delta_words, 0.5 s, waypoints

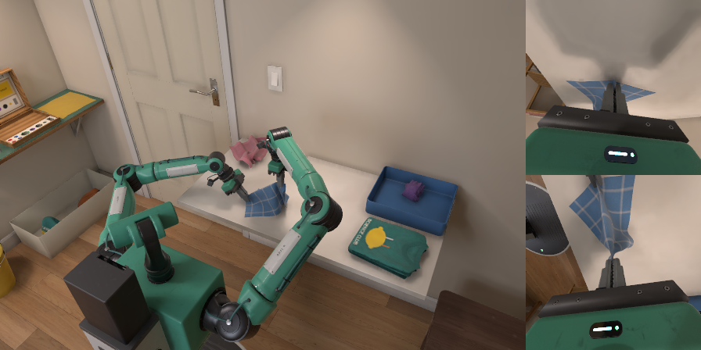R 15 1022 1217, 0 100 -1, 48 1 88, 2. L -128 1154 1281, 55 81 -19, 34 -1 94, 2. Base. Camera 1952, -3 63 78, 100 5 0

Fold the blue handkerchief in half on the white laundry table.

R right 0 open 3 L left 21 up 53 away 19 tipaway 4 cw 4 tipleft 14 close 1 B500500500
